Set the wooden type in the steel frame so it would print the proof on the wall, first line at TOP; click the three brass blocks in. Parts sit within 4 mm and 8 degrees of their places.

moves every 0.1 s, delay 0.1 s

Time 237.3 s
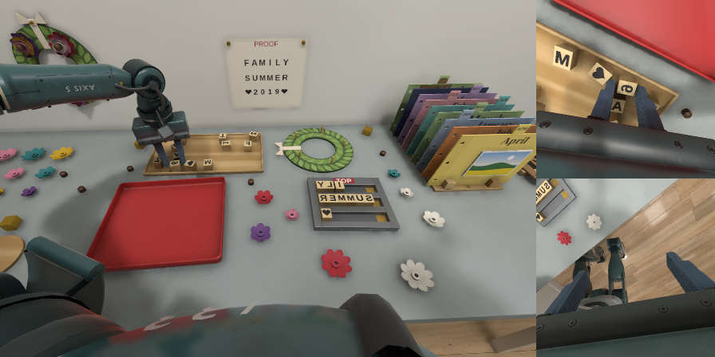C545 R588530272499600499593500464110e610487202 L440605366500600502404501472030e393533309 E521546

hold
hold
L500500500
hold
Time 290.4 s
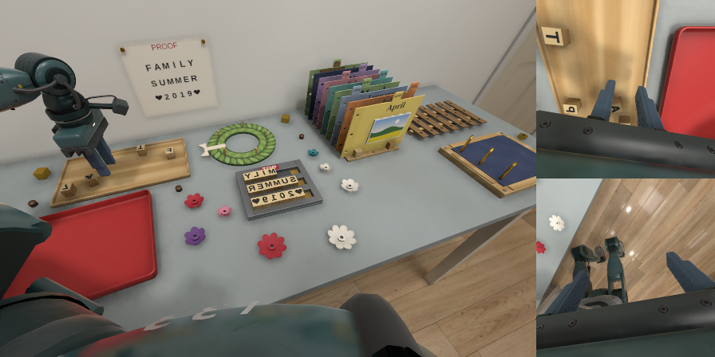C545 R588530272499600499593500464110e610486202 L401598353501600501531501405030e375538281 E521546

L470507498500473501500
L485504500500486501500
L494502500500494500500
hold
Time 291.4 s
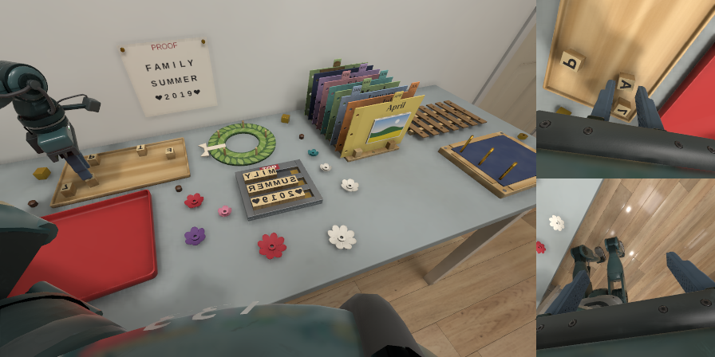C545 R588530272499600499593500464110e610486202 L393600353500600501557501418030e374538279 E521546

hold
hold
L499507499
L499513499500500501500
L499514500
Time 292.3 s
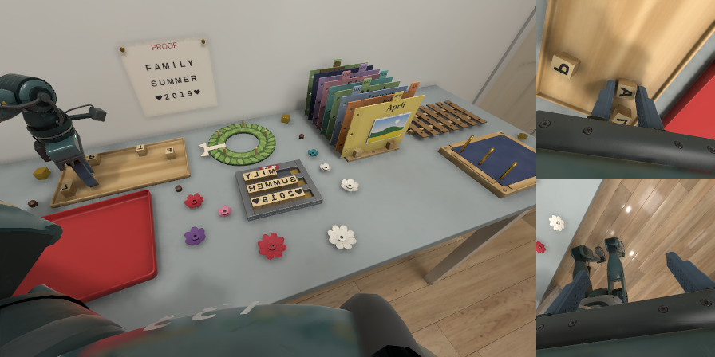C545 R588530272499600499593500464110e610486202 L392606352499600501557501418030e374538279 E521546

hold
hold
hold
L500500500500500500493
L500500500500500500504
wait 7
L499500499
hold
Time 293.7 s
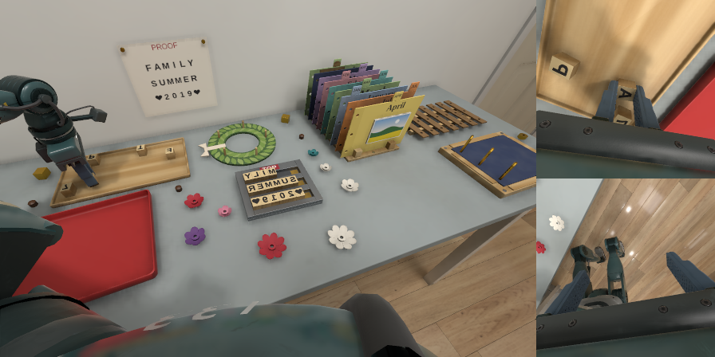C545 R588530272499600499593500464110e610486202 L392606352499600501557501418023e374538279 E521546

L500500500
hold
L500499500
L500494500
L500487500
L502480500500502500500
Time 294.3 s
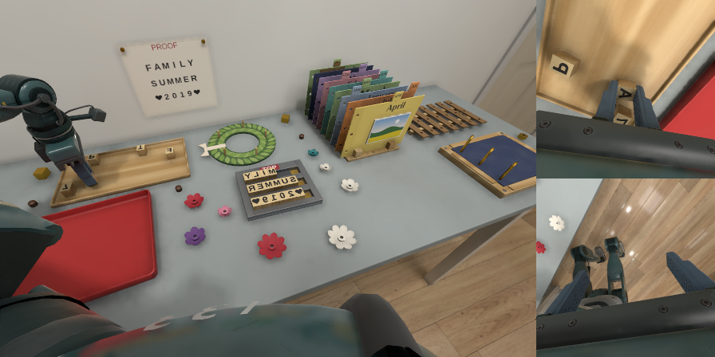C545 R588530272499600499593500464110e610486202 L392604352499600501557502418023e374538279 E521546

L507476500500506500500
L521483501499517500500
L536493502499530500500
L548499503499541500500
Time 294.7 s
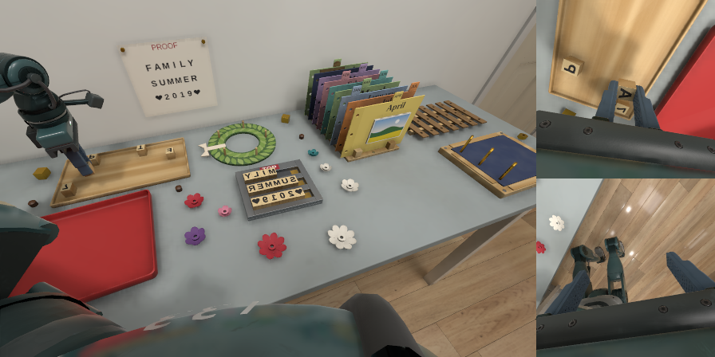C545 R588530272499600499593500464110e610486202 L399596353499600501540501408023e375538281 E521546

L557500504500548500500
L560500503500550500500
L560500503499551499500
L560500503499551499500
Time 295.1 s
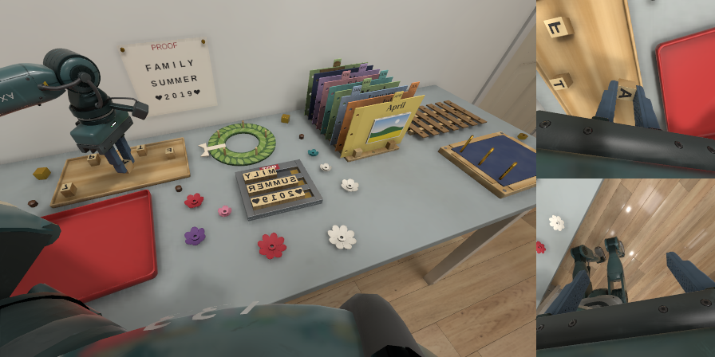C545 R588530272499600499593500464110e610486202 L424596354499600501468501405023e381541294 E521546

L560500504500551500500e523505535
L560500504500551500500
L560500504500550499500
L560501503499550499500
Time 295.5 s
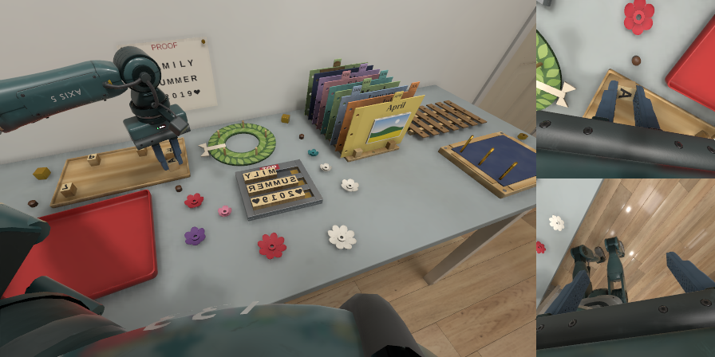C545 R588530272500600499593500464110e610486202 L451596355500600501410500456023e393544310 E521546

L560500503500551500500
L561499504500552500500
L561500504500551499500e547500528
L560500503500551499500
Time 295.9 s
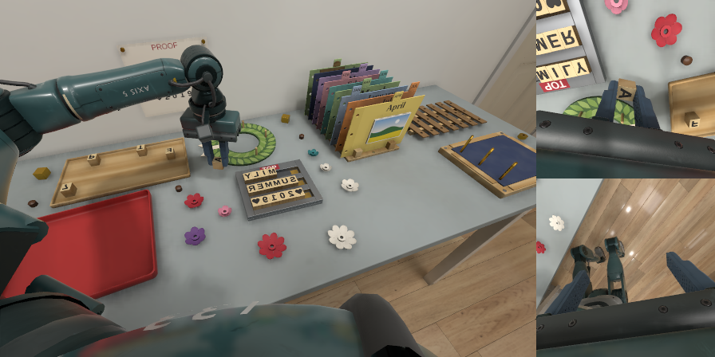C545 R588530272500600499593500464110e610486202 L478596356500600500406500533023e413546324 E521546

L559500503500551499500
L556502503500547499500
L549504503500541499500
L533504502501528500500
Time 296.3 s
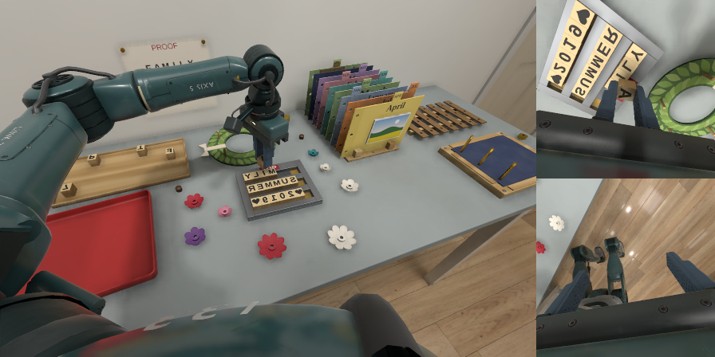C545 R588530272500600499593500464110e610486202 L504597357501600500453500588023e435547331 E521546

L517502501501515500500
L506501501500506499500
hold
hold
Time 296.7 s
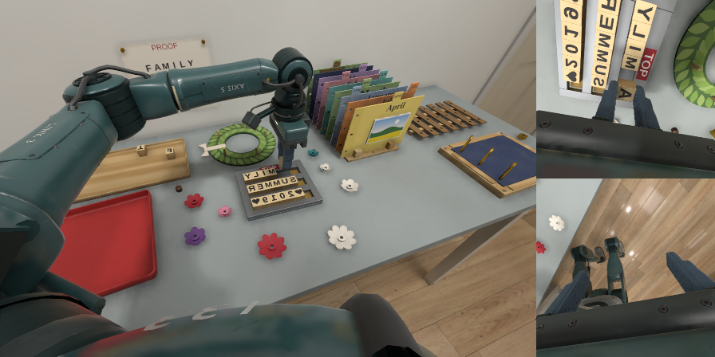C545 R588530272499600499593500464110e610486202 L511598358501600501472500596023e439547331 E521546

hold
L499507499
L498515498
L496515498
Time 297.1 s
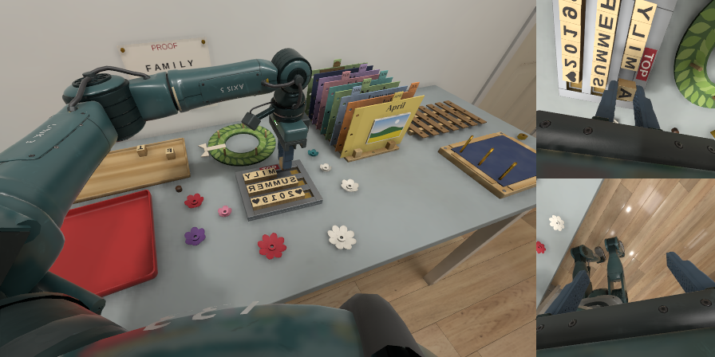C545 R588530272499600499593500464110e610487202 L511600357501600501472500596023e439548331 E521546

L494510498
L494508498
L495507498
L497507498
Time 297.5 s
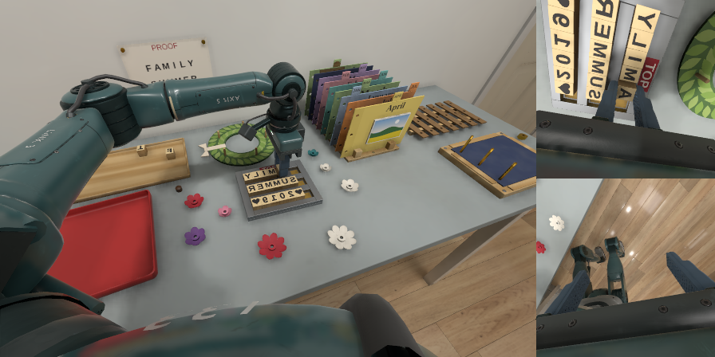C545 R588530272499600499593500464110e610487202 L508604357501600501472499596023e436550331 E521546

hold
hold
L500500499500500500510
L500500499500500500507
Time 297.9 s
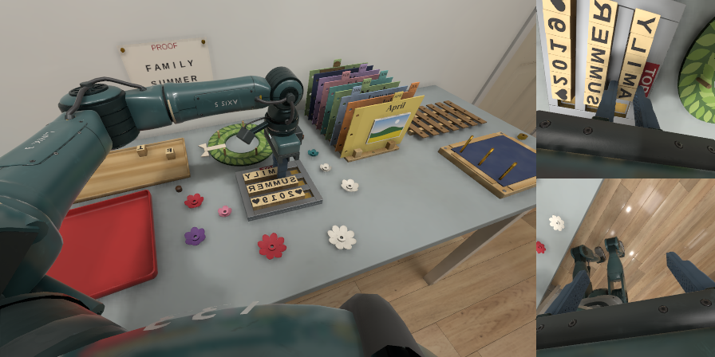C545 R588530272499600499593500464110e610487202 L508605357501600501472499596026e436550331 E521546

hold
hold
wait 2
L500492500
L499484501
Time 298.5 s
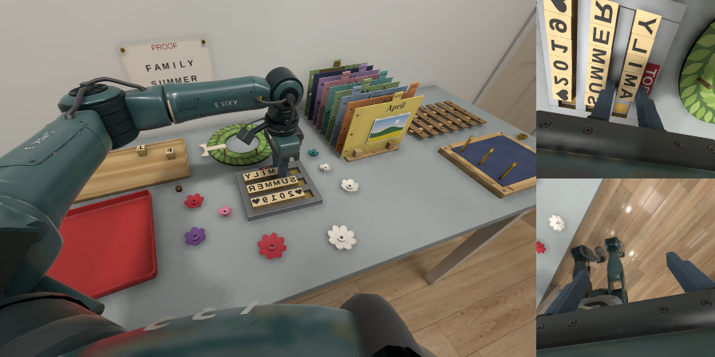C545 R588530272499600499593500464110e610486202 L508605356501600501472499596030e436550331 E521546

L495481502
L487482503
L470489508
L453496514
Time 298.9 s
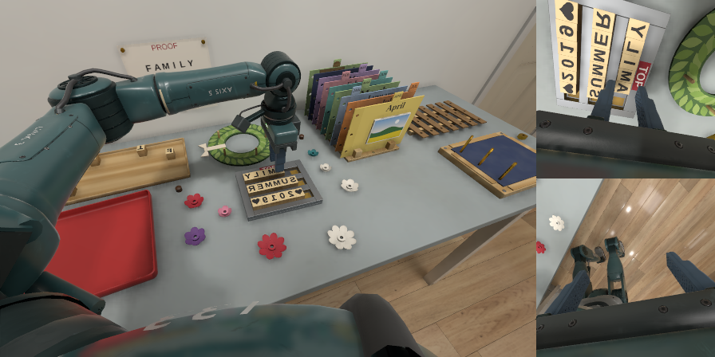C545 R588530272499600499593500464110e610486202 L504597358501600501472499596030e430547330 E521546

L441500517
L436501518
L434501518
L434500518500501501500
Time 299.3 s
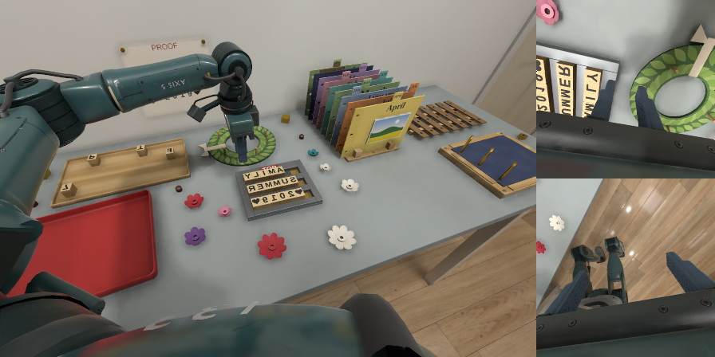C545 R588530272499600499593500464110e610487202 L477597366501600501472499596030e411546322 E521546

L435500518
L436501518
L439505517
L447507515
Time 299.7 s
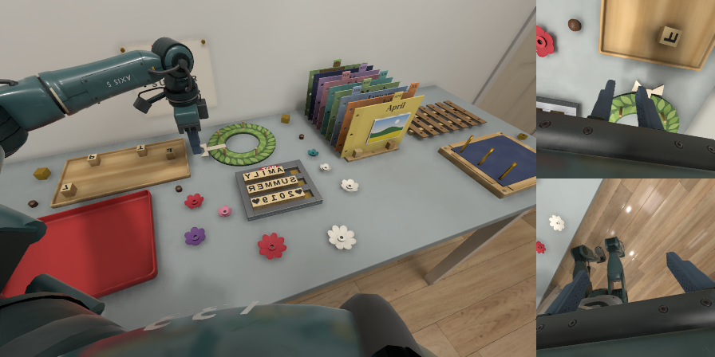C545 R588530272499600499593500464110e610487202 L448597374501600501473499596030e398545314 E521546

L464506510
L481505505
L493502502
hold
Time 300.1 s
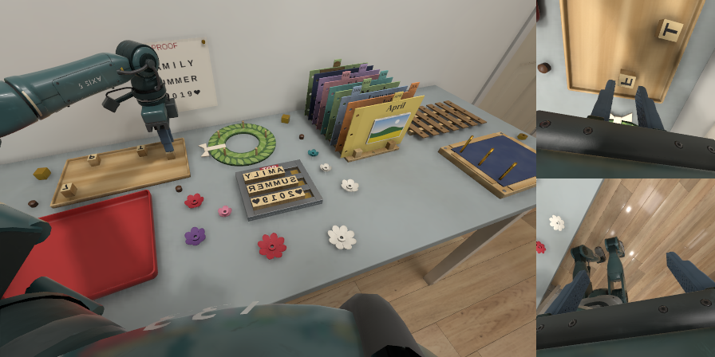C545 R588530272499600499593500464110e610487202 L434600378500600501473499596030e395545312 E521546

hold
L501500500
hold
L501500501
hold
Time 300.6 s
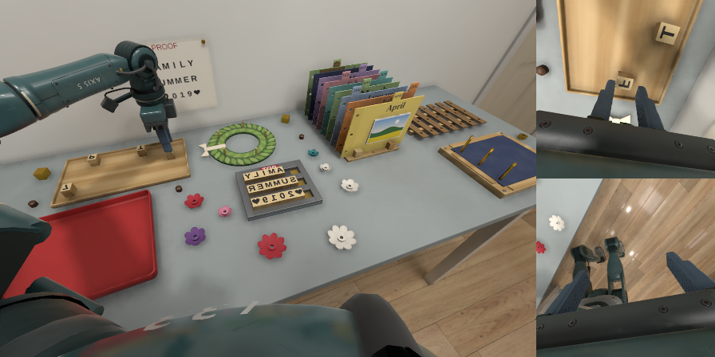C545 R588530272499600499593500464110e610486202 L434600378500600501473499596030e396545312 E521546

L501500500
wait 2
L499501498
L498502497
L498507498499499500500
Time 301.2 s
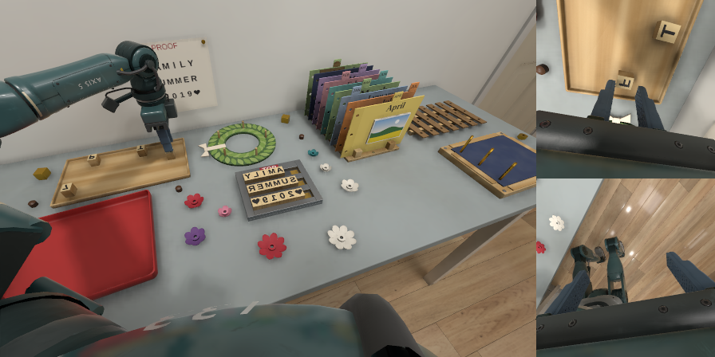C545 R588530272499600499593500464110e610486202 L434600378500600501473499596030e395545311 E521546

L499512499e500499500
L500513499
L500509500
L500507500
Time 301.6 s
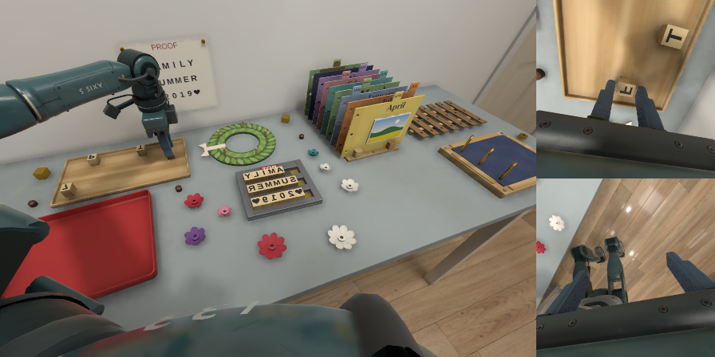C545 R588530272499600499593500464110e610486202 L434605377500600501472499596030e395545312 E521546

L500504500500500500487
hold
L500500500
hold
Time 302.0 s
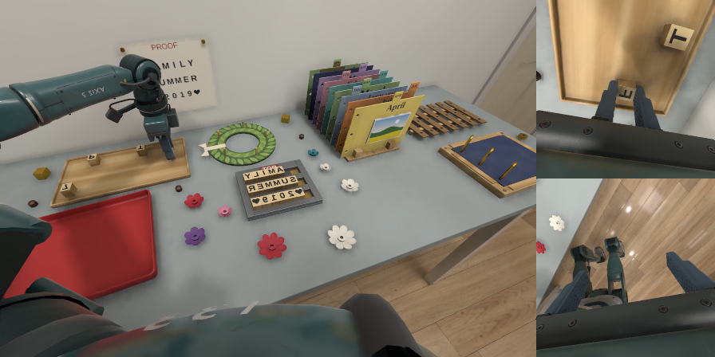C545 R588530272499600499593500464110e610486202 L434606377500600501472499596023e395546312 E521546

hold
L500500500500500500493
L500500500500500500504
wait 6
L499500500
hold
hold
hold
L500494500
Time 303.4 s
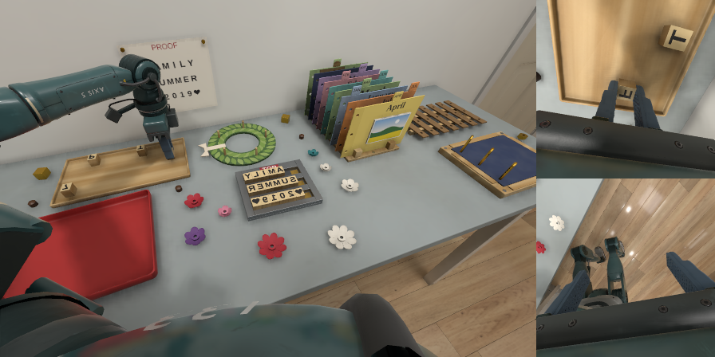C545 R588530272499600499593500464110e610486202 L434606377500600501472499596023e395546311 E521546

L500487500
L502479499
L507476498
L522483496
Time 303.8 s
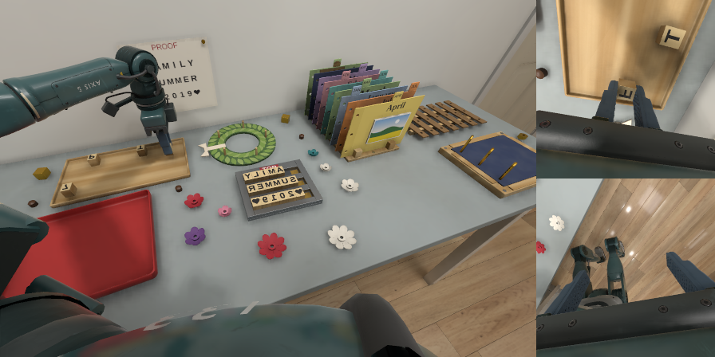C545 R588530272499600499593500464110e610486202 L434599377500600501472499596023e395544312 E521546

L538493492
L552498489
L560499488
L564500487
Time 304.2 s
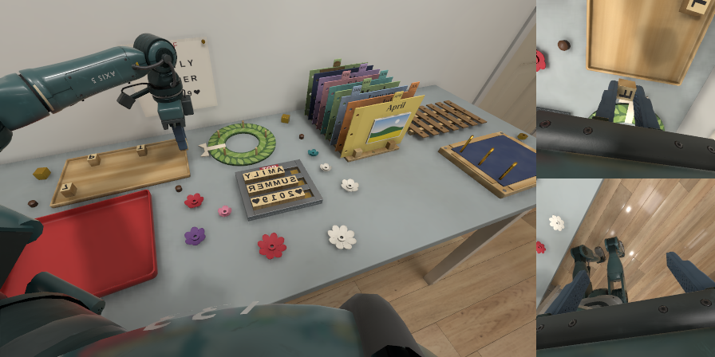C545 R588530272499600499593500464110e610486202 L453596373500600501472499596023e403544318 E521546

L564501487
L563500487e537500520
L564500486e541498519
L564500486
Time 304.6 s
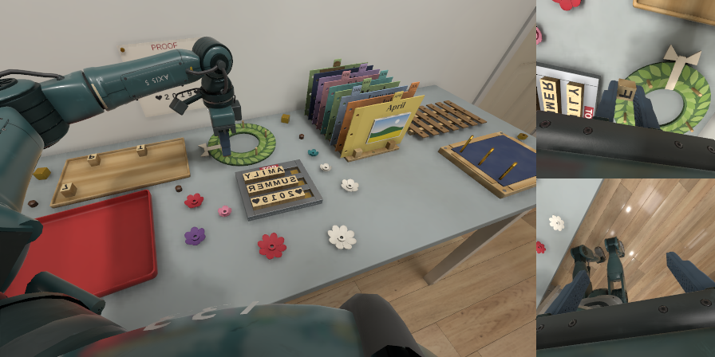C545 R588530272500600499593500464110e610487202 L481596367500600500472500596023e420545327 E521546

L563501487
L559502488
L551503490
L534503493
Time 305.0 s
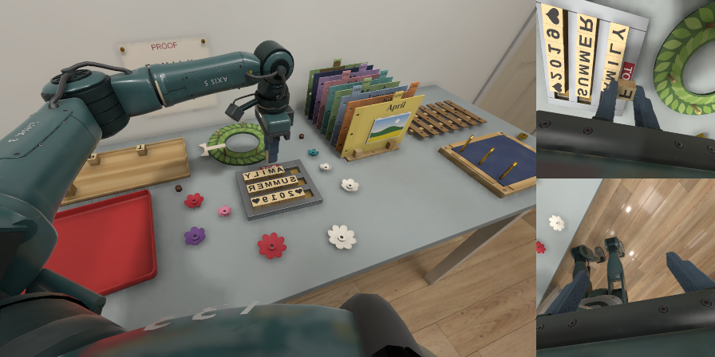C545 R588530272499600499593500464110e610486202 L508596360500600500472500596023e441546332 E521546

L518502496
hold
L501501500500501499500
hold
